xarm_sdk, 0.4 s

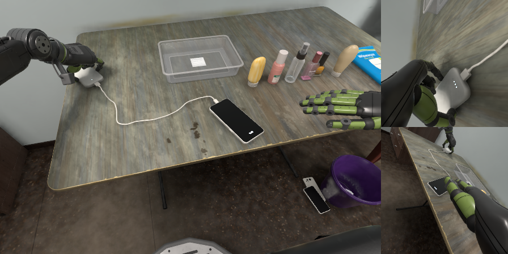R 271 -397 824, 12 20 -97, 67 71 22, 30, tips 56 104 74, 26 143 97, 4 153 102, -18 145 98, -40 122 85. L 723 190 754, 37 23 -90, -54 84 0, 41, tips 15 -8 118, 16 -84 118, 6 -45 63, -11 -42 56, -22 -42 51. Camera 93 -18 1190, 60 -14 -79, -23 -97 0
right.set_servo_cartesian([270.8, -396.5, 824.4, 167.1, -2.7, 137.0])
right.set_gripper_position(262)
right.move_thumb(55.8, 103.6, 74.3)
right.move_index(26.4, 143.4, 97.2)
right.move_middle(4.0, 153.1, 101.9)
right.move_ring(-17.6, 144.8, 98.0)
right.move_little(-39.8, 122.3, 85.5)
left.set_servo_cartesian([723.3, 190.0, 754.3, -179.9, 25.8, -147.1])
left.set_gripper_position(364)
left.move_thumb(14.8, -8.4, 118.3)
left.move_index(15.6, -84.0, 118.5)
left.move_middle(6.5, -45.1, 63.0)
left.move_ring(-10.5, -42.4, 56.1)
left.move_little(-22.1, -42.2, 51.1)

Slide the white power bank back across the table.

right.set_servo_cartesian([271.3, -396.8, 824.0, 167.0, -2.7, 137.0])
right.set_gripper_position(264)
right.move_thumb(56.5, 103.9, 74.6)
right.move_index(26.8, 143.0, 97.5)
right.move_middle(3.3, 153.4, 101.5)
right.move_ring(-17.5, 144.9, 97.8)
right.move_little(-39.9, 122.4, 85.4)
left.set_servo_cartesian([753.4, 201.5, 753.6, -180.0, 26.2, -154.2])
left.set_gripper_position(231)
left.move_thumb(15.6, -20.4, 117.3)
left.move_index(16.7, -72.5, 116.9)
left.move_middle(6.5, -44.6, 63.3)
left.move_ring(-10.7, -42.6, 56.0)
left.move_little(-21.7, -42.2, 50.9)
